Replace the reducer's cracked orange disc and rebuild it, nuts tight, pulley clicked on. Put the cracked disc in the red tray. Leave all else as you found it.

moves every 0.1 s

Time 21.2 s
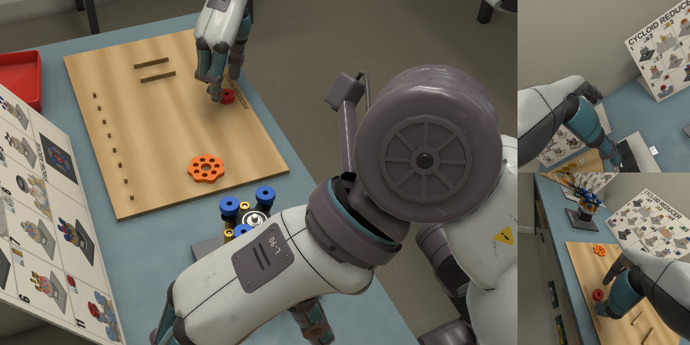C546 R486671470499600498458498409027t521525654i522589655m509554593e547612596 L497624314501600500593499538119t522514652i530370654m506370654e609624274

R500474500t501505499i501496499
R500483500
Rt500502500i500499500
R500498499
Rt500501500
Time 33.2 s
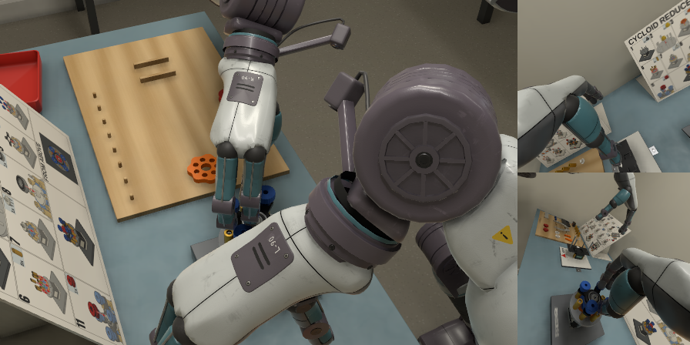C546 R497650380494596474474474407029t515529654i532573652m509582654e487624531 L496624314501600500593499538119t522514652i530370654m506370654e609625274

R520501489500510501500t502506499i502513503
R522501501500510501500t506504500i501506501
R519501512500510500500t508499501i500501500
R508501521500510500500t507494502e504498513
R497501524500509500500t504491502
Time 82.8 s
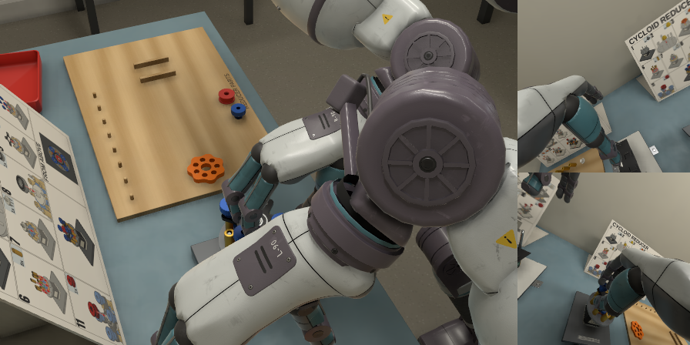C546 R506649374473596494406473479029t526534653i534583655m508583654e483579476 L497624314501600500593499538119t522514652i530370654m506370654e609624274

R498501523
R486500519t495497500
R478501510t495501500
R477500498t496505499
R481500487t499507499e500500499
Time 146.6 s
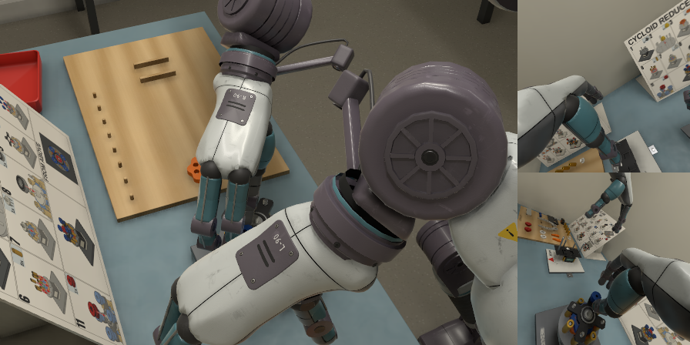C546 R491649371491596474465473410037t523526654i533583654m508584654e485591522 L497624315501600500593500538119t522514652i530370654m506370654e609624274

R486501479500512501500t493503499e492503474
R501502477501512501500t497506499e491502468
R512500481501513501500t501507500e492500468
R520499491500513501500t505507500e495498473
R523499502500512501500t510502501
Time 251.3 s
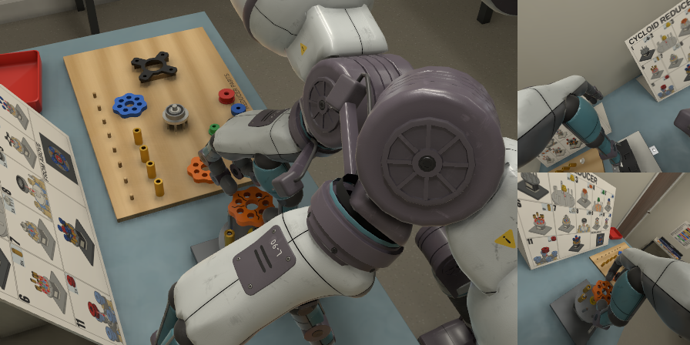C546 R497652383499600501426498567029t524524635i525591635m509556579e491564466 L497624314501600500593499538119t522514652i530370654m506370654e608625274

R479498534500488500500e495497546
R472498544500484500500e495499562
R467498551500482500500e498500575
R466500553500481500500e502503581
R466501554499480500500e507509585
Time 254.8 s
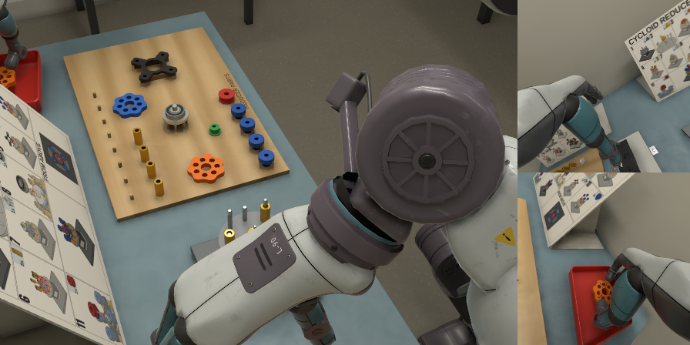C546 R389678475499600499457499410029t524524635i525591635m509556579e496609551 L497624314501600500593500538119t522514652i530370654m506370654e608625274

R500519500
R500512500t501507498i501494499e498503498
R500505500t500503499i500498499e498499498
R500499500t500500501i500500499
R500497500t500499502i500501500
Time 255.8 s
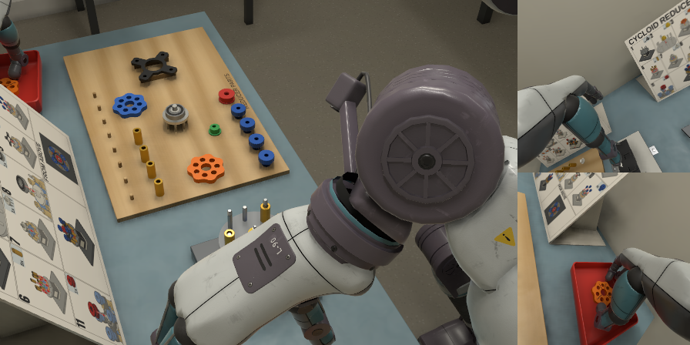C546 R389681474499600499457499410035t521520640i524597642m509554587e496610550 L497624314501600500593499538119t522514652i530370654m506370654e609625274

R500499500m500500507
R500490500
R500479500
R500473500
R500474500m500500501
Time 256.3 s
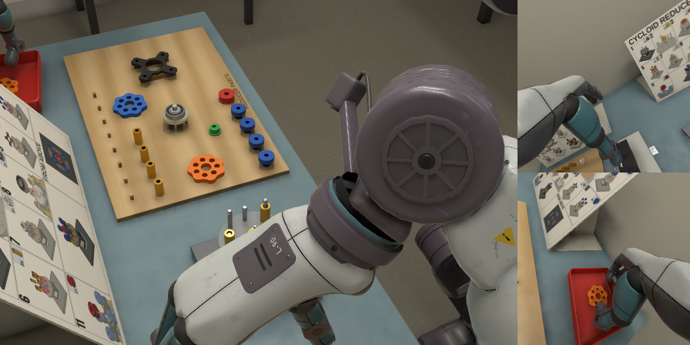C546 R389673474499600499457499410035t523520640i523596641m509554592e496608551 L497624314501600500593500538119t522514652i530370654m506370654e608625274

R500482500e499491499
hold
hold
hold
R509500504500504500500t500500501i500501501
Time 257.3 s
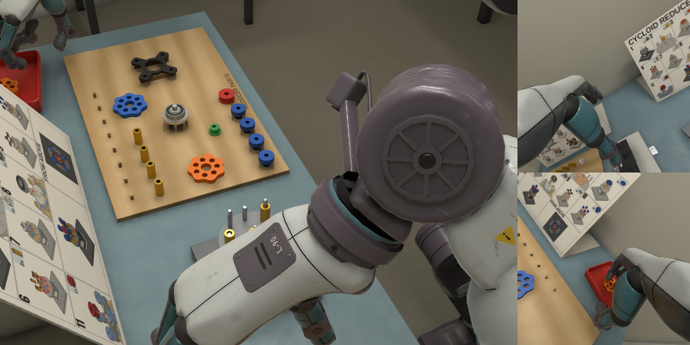C546 R410668481498600499429498430036t523520641i523597642m509554593e512603571 L497624314501600500593500538119t522514652i530370654m506370654e608625274

R551498502500525500500
R549499495500525499500
R547498489500526499500
R546499481500527500500
R547499473501528500500
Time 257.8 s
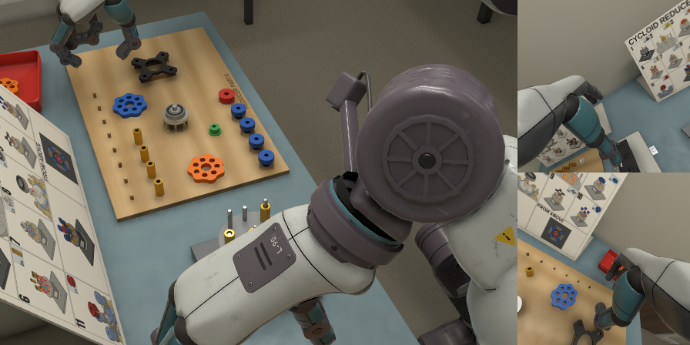C546 R436668476497600499405497470036t523520641i523597642m509554593e525605582 L497624314501600500593499538119t522514652i530370654m506370654e608625274

R546499464501529499500
R543499457501529499500
R541500453501528499500e455480455
R540501451502527499500e449477443
R539500450502527499500e447477432
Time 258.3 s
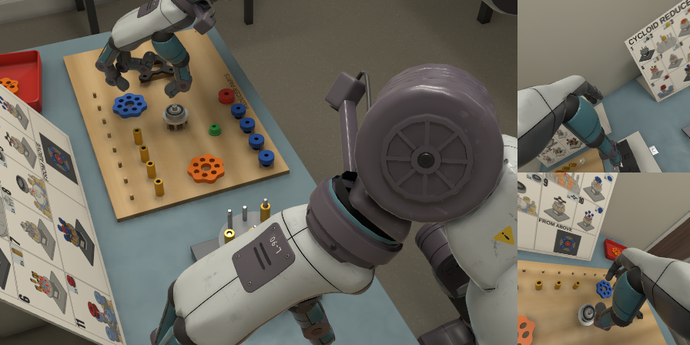C546 R458667454497600499402497520036t523520641i523597642m509554593e508598566 L497624314501600500593499538119t522514652i530370654m506370654e608625274

R539501449502527499500e448482424
R539501449502527499500e452485416
R539502449502527499500e457491413
R534509455502523498500e468488419 Le501500500
R527519465502518498500e479484430
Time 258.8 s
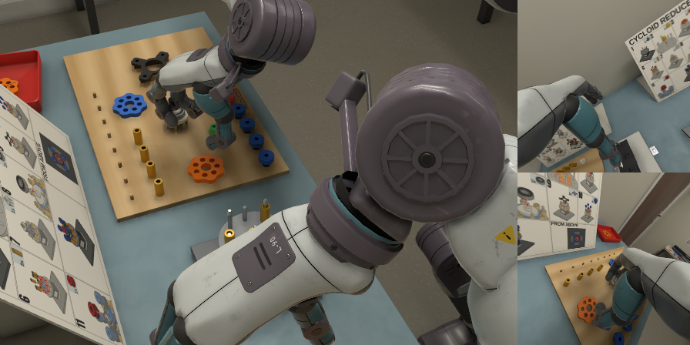C546 R477670431497600500421497561036t523520641i523597642m509554593e487590526 L497624314501600500593499538119t522514652i530370654m506370654e609624274

R516525480502511498500e488492453
R506521491e494500477
R501515499
R500506501
R500501500500500500500
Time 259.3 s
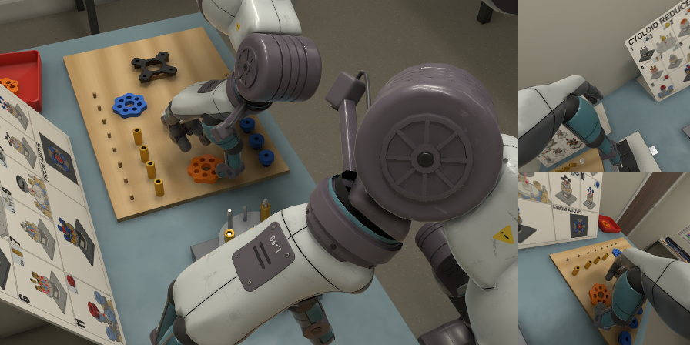C546 R480677427498600502425498566036t523520641i523597642m509554593e483589514 L497624314501600500593500538119t522514652i530370654m506370654e608625274

hold
hold
R501504500
R501508500
R501510500
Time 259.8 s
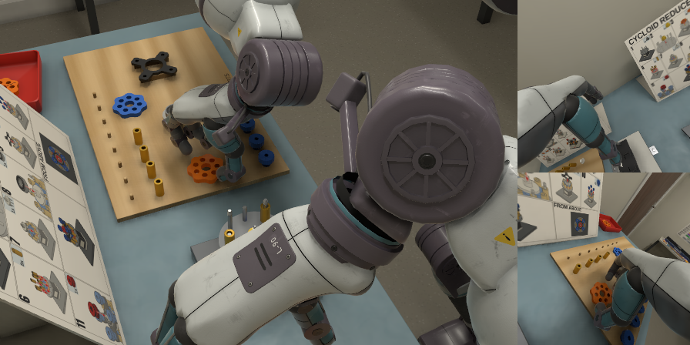C546 R480679427498600502425497566036t523520641i523597642m509554593e483590514 L497624314501600500593500538119t522514652i530370654m506370654e608625274

R500509500t501501498i500499498
R500506500t501505493i501495493
R500505500t502505493
Rt501504496i501495496
Rt500499502i500500501
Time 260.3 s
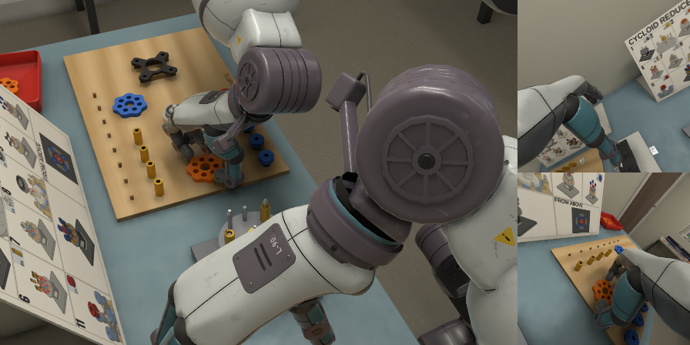C546 R480682427498600502425497566029t524524634i524593636m509554593e483592513 L497624314501600500593499538119t522514652i530370654m506370654e608625274

Rt499501503i500497500m500500499
Rm500500497
Rt500503500m500499496
Rt501503499i501497499m500500496
Rm500500496
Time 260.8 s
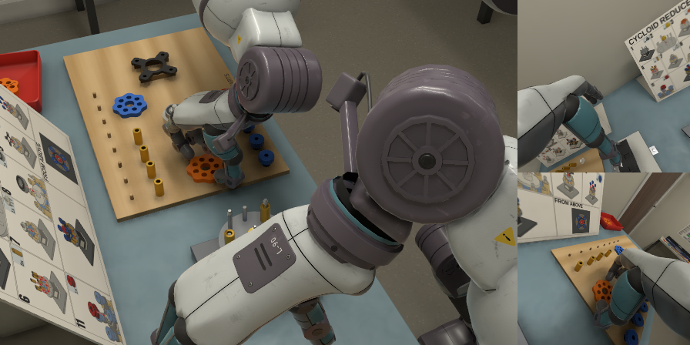C546 R480682427498600502425497566028t524524636i525592636m509554588e483592513 L497624314501600500593500538119t522514652i530370654m506370654e608625274

R500500500
R500498500m500501498
R500497500t500504497i500497499
R500496500
R500497500t500504497i500496498m500500499
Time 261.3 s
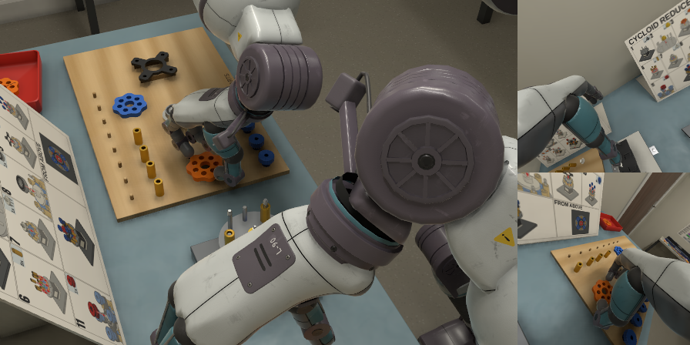C546 R480681427498600502425497566029t524524635i525592636m509555586e483592513 L497624314501600500593499538119t522514652i530370654m506370654e608625274

Rt501505498i501495498m500500498
Ri501494498m500500497
Rt501506498i501493498m500500497
hold
R500496500t500507498i501492498m500501497
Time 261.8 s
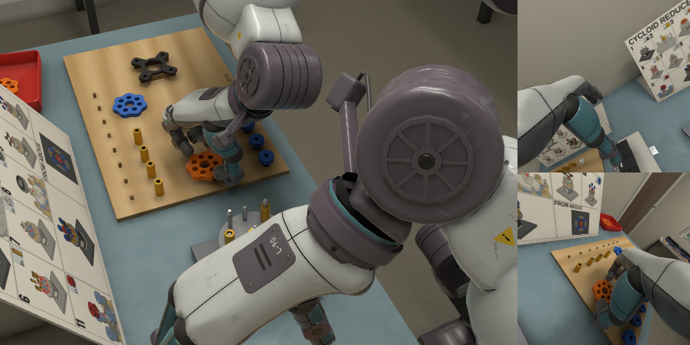C546 R480680427498600502425497566029t524524634i525592635m509555582e483592513 L497624314501600500593499538119t522514652i530370654m506370654e608625274

R500490500e502491500
R500477500e505480502
R501465498e508466500
R506456485500501500500e507461487
R512451469500501501500e505462470
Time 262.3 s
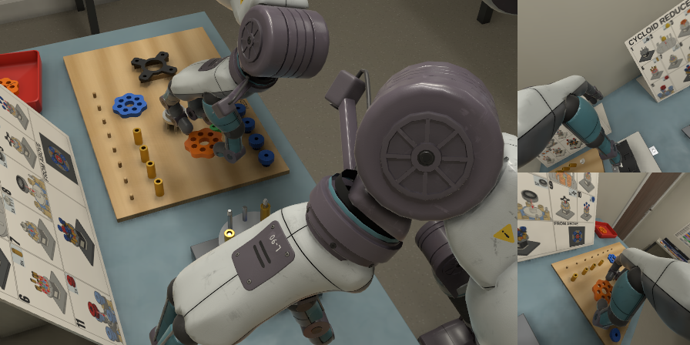C546 R482664423498600501425498566029t524524634i525592635m509556580e485579512 L497624315501600500593500538119t522514652i530370654m506370654e608625274

R518457456e502471455
R520464448500501501500e502476446
R523477442500501501500e508467434
R525489439500501501500m500500499e510473428
R525496440500501502500e509487430
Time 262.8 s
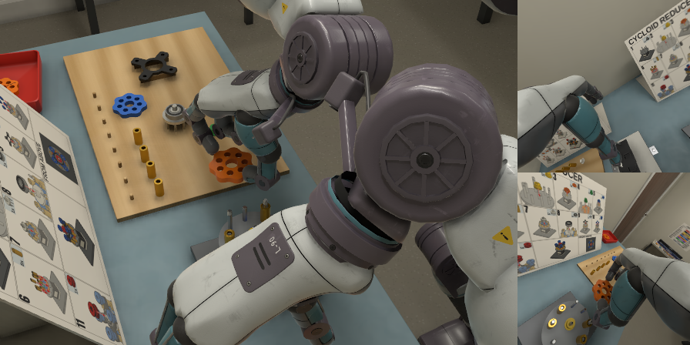C546 R493651395495600502427495568029t524524634i525592635m509556579e489564482 L497624314501600500593499538119t522514652i530370654m506370654e608625274

R523502444e507499438
R516509461e505504456
R508515480
R503513495499500500500
hold
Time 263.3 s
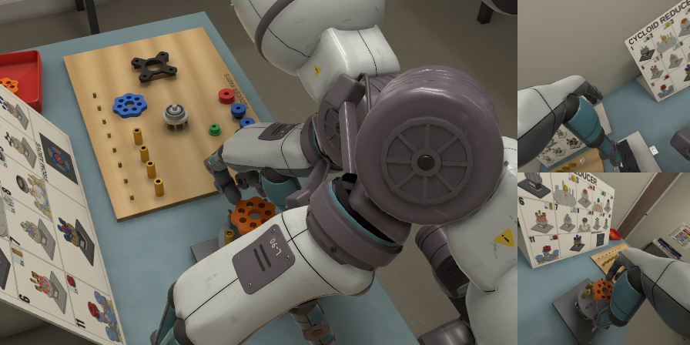C546 R499655381494600502427495568029t524524634i525592635m509556579e491566462 L497624314501600500593499538119t522514652i530370654m506370654e608625274

R500500500
hold
hold
hold
R499506500
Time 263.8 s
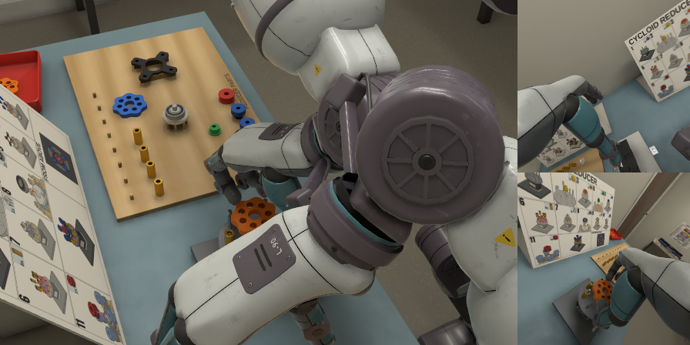C546 R499656381494600501427495568029t524524634i525592635m509556579e490566462 L497624314501600500593500538119t522514652i530370654m506370654e608625274

R500512500
R500515500500500501500
R500514501
R500509501
R500504500
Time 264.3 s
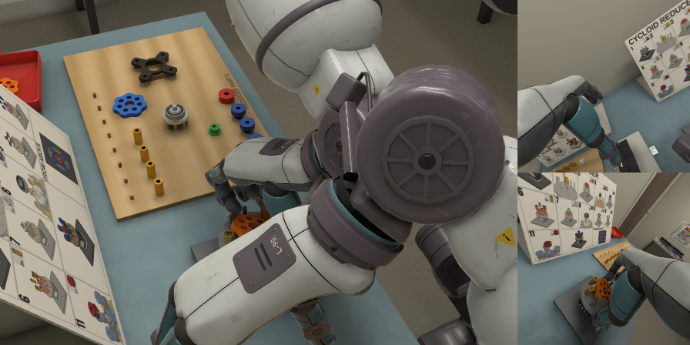C546 R499661381493600501427494568029t524525634i524592635m509556579e489569461 L497624314501600500593500538119t522514652i530370654m506370654e608625274

hold
hold
R500502500500502500500
R500501501501504500500
R499501501501504500500
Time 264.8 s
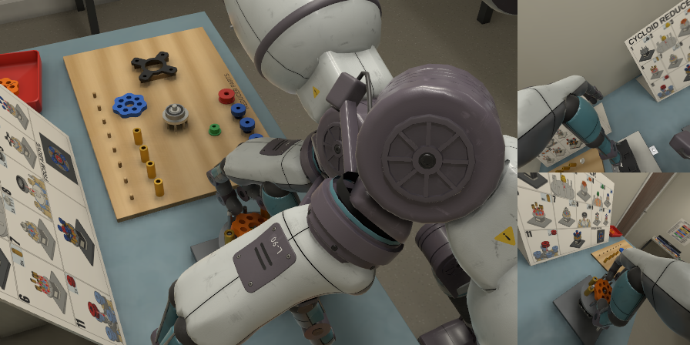C546 R499661381493600502430494571029t524525634i524592635m509556579e489570460 L497624314501600500593500538119t522514652i530370654m506370654e608625274

R499501500500504500500
R500501500
hold
R500501500
R500502500501499500500
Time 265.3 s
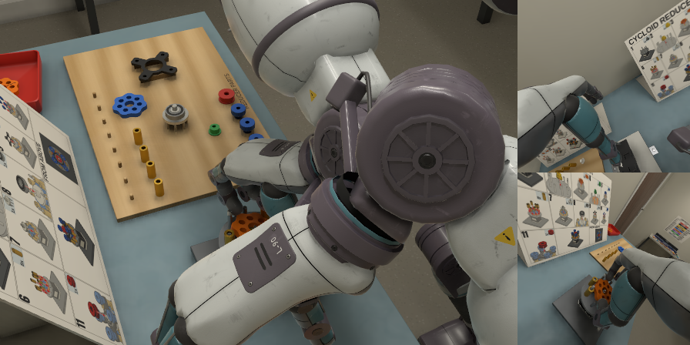C546 R499662381493600502431494573029t524525634i524592636m509556579e489570460 L497624314501600500593500538119t522514652i530370654m506370654e608625274

hold
hold
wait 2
R500501500500499500500
hold
R500502500500498500500
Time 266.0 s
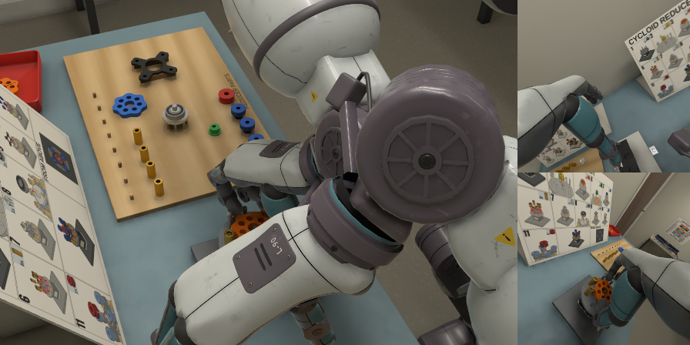C546 R499662381493600502430494571029t524525634i524592636m509556579e489570460 L497624314501600500593500538119t522514652i530370654m506370654e608625274

hold
R500502500500499500500
R500502500500499500500
hold
R500502500
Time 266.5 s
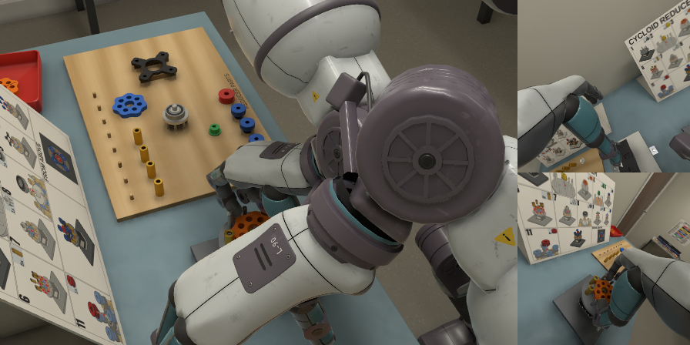C546 R499662381493600502429494570029t524525634i524592636m509556579e489570460 L497624314501600500593500538119t522514652i530370654m506370654e608625274

hold
hold
R500501500500499500500
R500500500500498500500
R500500501500498500500
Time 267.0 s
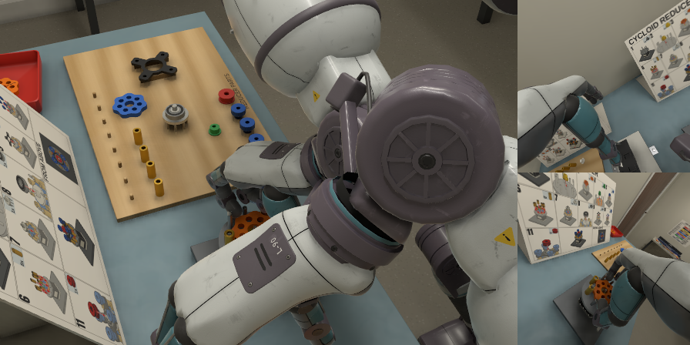C546 R499663381493600502428494569029t524525634i524592636m509556579e489570460 L497624314501600500593500538119t522514652i530370654m506370654e608625274

hold
R500501501500499500500
hold
hold
R500502500
hold
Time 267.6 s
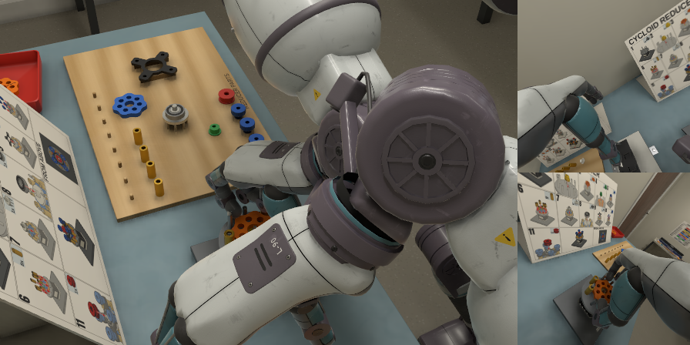C546 R499663381493600502427494568029t525525634i524592636m509556579e489570460 L497624314501600500593500538119t522514652i530370654m506370654e608625274

hold
hold
R500500500t499503499i501496499e502496499
R500498500500501500500t500499500i500500501
R500496500i500501501
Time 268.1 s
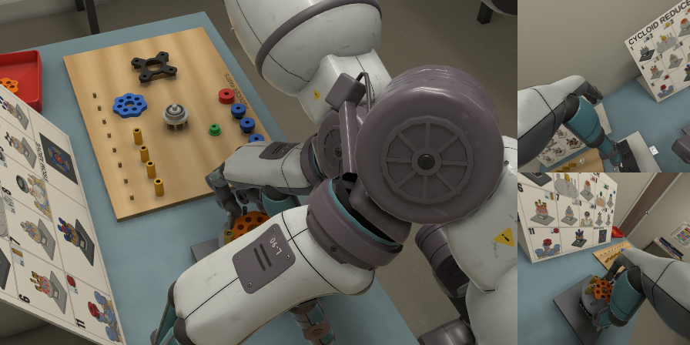C546 R499663381494600502427494568029t525525634i525592636m509556579e490569460 L497624314501600500593499538119t522514652i530370654m506370654e608625274

R500495500i499501502
Rt500499501i499502503
Rt500498501i499502503
Rt499495505i499503504
Rt499495505i499501502
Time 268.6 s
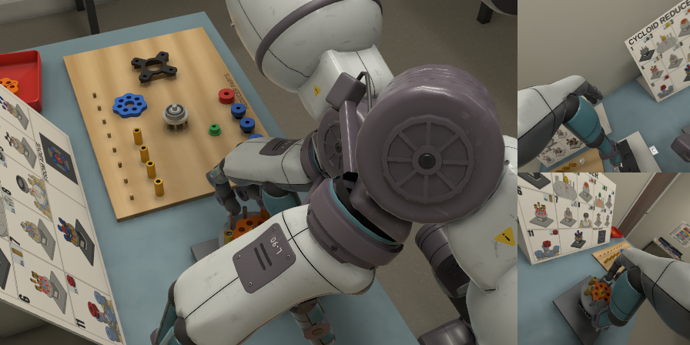C546 R499661381493600502427494569034t525521636i523595640m509556579e490569460 L497624314501600500593500538119t522514652i530370654m506370654e608625274

R500499500t498498504i500500501
R500491500t498500502m500499505
R499482502500498500500t500504496i501499497m500499514
R496477513500487500500t501508494i502496494m500499513
R493478525500474500500t501511494i502493494e499482551
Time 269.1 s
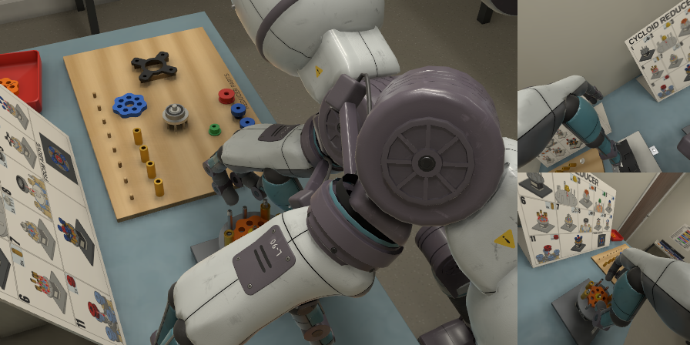C546 R499657382493600502426494566033t524521638i524594639m509554588e490565465 L497624314501600500593499538119t522514652i530370654m506370654e608625274

R491485535500464500500t500511497i501491497e498486570
R490494539500460499500i500494500e501490580
R490500539500459499500i500495500e504497588
R490500536500461500500t500495500e507505591
R491501535499462500500t500496500i501495499m500500498e511517594
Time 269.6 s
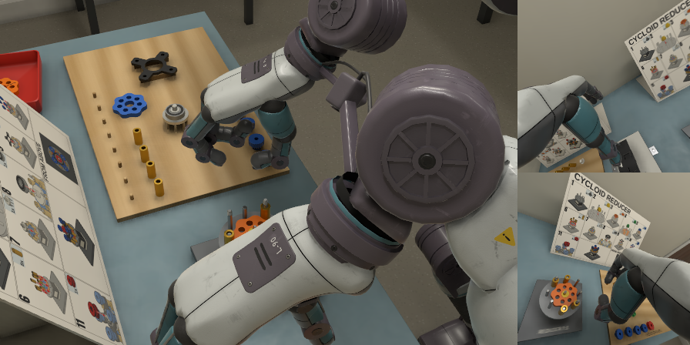C546 R493652401494600499400494500016t524532633i525584635m509554593e491562505 L497624314501600500593500538119t522514652i530370654m506370654e608625274

R491502534499463499500t500498500i500498500m499500500e516525594
R491505534499463499500t500504500m500500501e522531592
R490508534499463500500t500503500m500500501e528534587
R491510533499464500500t500502499i500498499m500500499
R492511529499468499500t500502500i500501500m500501500
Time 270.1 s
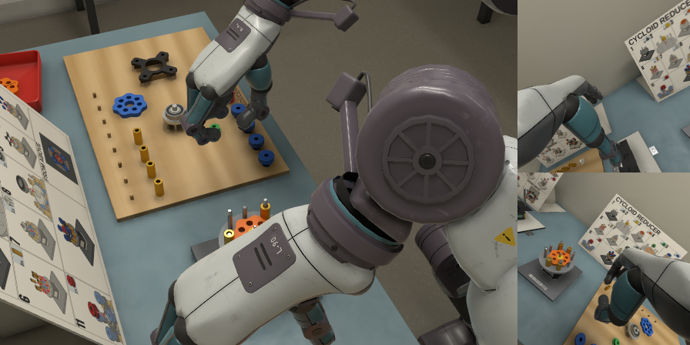C546 R489654417495600496418494443015t524533633i526582635m508554593e502576550 L497624314501600500593500538119t522514652i530370654m506370654e608625274

R493512526499472499500i500501500m500500501
R493512524499473499500m500500501
R493512523499473499500e521529533
R493512523499474499500e518533529
R493512523500475499500e514536524
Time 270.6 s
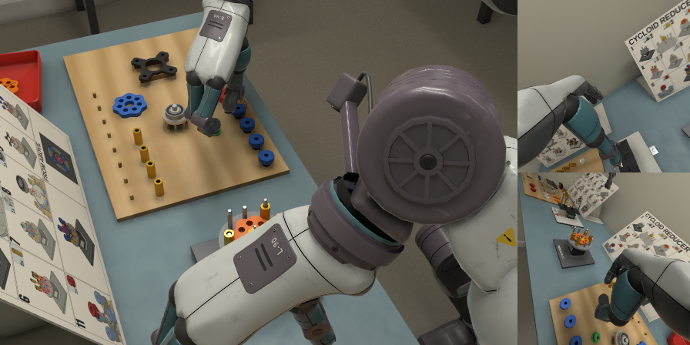C546 R486659429497600494457494410014t524534633i526582635m508554593e514592570 L497624314501600500593500538119t522514652i530370654m506370654e608625274

R493512523500475499500e511532517
R493512523500474499500e508527512
R494515524500473499500e506526509 Le500501500
R494523526499471499500
R494530526499471499500
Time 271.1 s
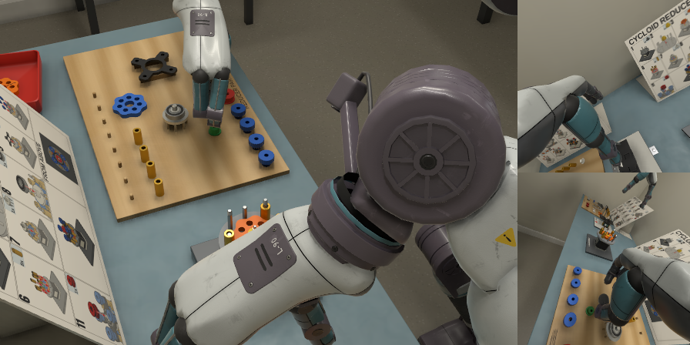C546 R483668443499600494508494401014t524534633i526582635m508554593e518606577 L497624314501600500593500538119t522514652i530370654m506370654e608625274

R496531517500481499500
R498526506
R500516500
hold
hold
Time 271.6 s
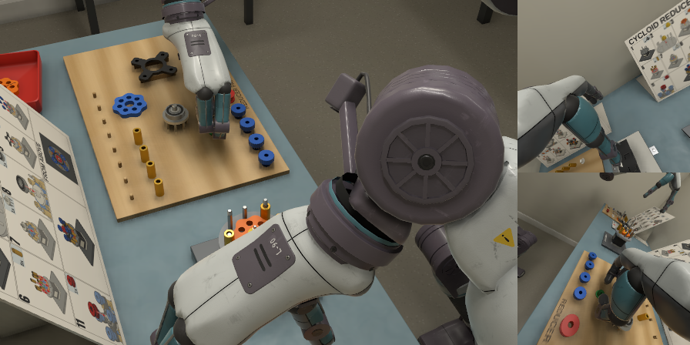C546 R482678448501600494524493403014t524534633i526582635m508554593e517610576 L497624314501600500593500538119t522514652i530370654m506370654e608625274

hold
R500506500500499500500
R500510499500498500500
R499511499
R499508500
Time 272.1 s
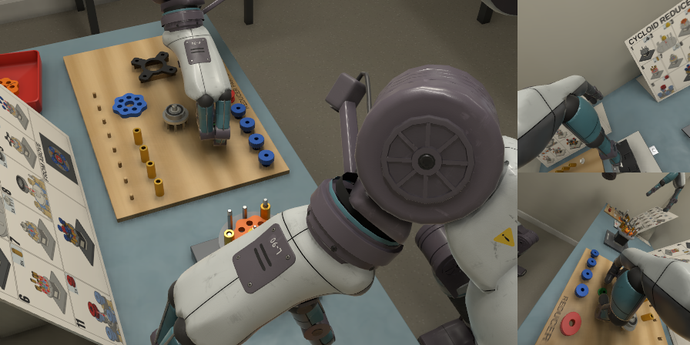C546 R482682447502600494526494404014t524534633i526582635m508554593e516611575 L497624314501600500593499538119t522514652i530370654m506370654e608625274

R500505500
hold
hold
Rt500501500i500499500
Rt500505500i501495500
hold
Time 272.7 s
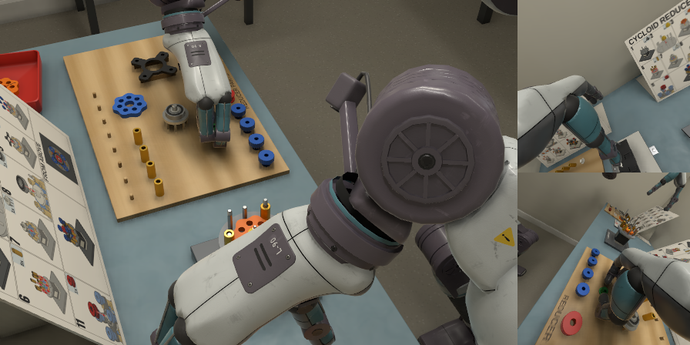C546 R482683447501600494526494404010t524537633i526579635m508554593e516611575 L497624314501600500593500538119t522514652i530370654m506370654e608625274

Ri500495500
Ri500495500
hold
Rt500501500i501495500
Rt500503500i500500501
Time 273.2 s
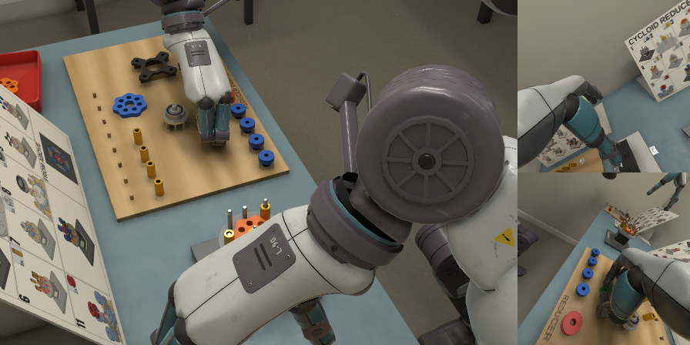C546 R482682447501600494526493404005t524539634i527574636m508554593e516611575 L497624314501600500593500538119t522514652i530370654m506370654e608625274

Rt500501499i500499499m500500499
Rt500503498i500497498m500500496
hold
Rt501504498i501495498m500500496
Rm500500496
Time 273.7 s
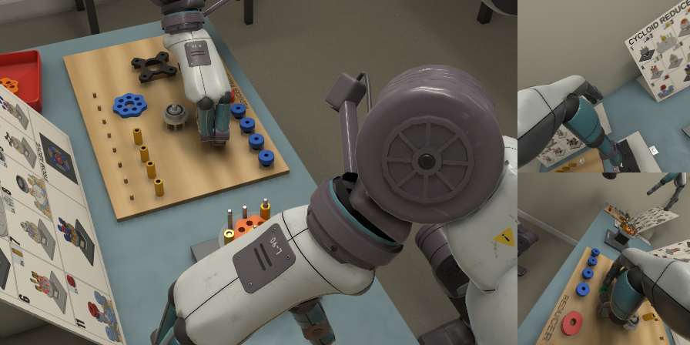C546 R482683447501600494526493404004t524539633i527574635m508555589e516611575 L497624314501600500593499538119t522514652i530370654m506370654e608625274

Rm500500496
Rm500500496
Rm500500496
hold
Rm500500496
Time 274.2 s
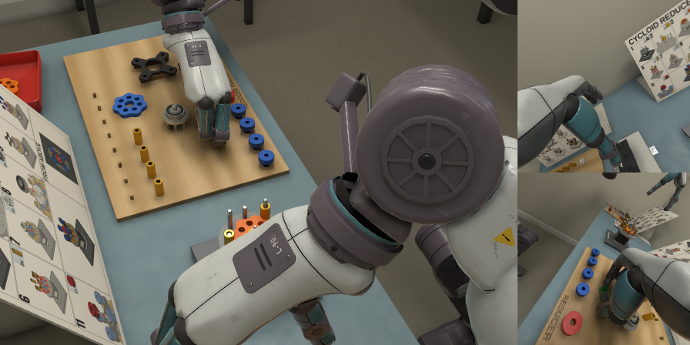C546 R482683447501600494526493404005t525539633i527574635m508555583e516611575 L497624314501600500593500538119t522514652i530370654m506370654e608625274

R500495500
R500489500
R500478500m500501498e501493500
R500468497e499489498
R504462483500501500500e493486493
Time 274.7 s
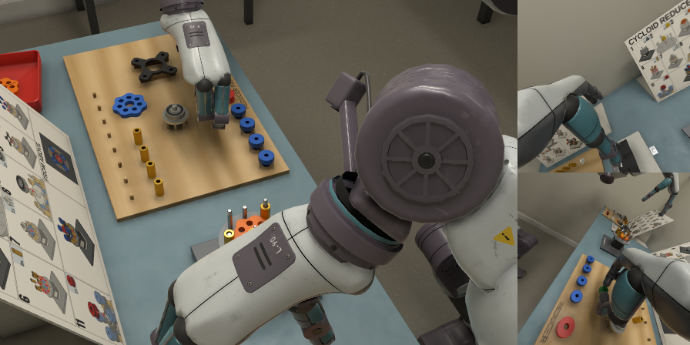C546 R482672446501600493526493404005t525539633i527574635m508556579e517608576 L497624314501600500593499538119t522514652i530370654m506370654e608625274

R508463466500503500500e482485481
R511467452501504500500e474482473
R513472445500505500500e471480466
R513474442500506500500e470479462
R514476442499506500500e471477457
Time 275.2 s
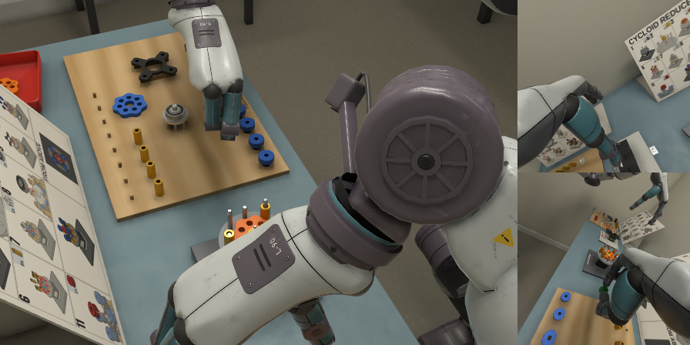C546 R488656420501600495517495402005t525539633i527574635m508556579e504599561 L497624314501600500593499538119t522514652i530370654m506370654e608625274

R515482440499506500500e472476455
R515488439499506501500e473476449
R515494438499506501500e474480445
R514500438499506500500e477480445
R513506443499505500500e481483447
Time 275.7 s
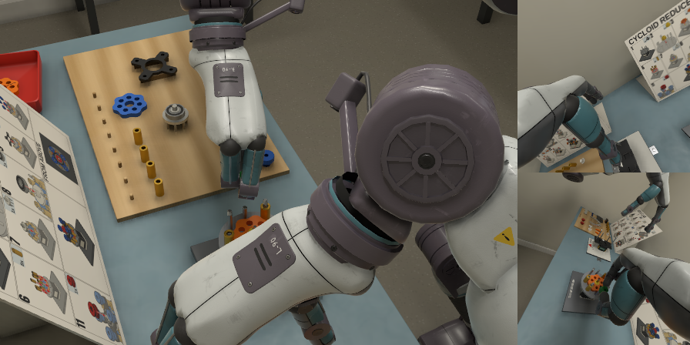C546 R495652392501600495508495400005t525539633i527574635m508556579e490587533 L497624314501600500593499538119t522514652i530370654m506370654e608625274

R511512453499505501500
R507517472
R502520490
R500514500
R499506502
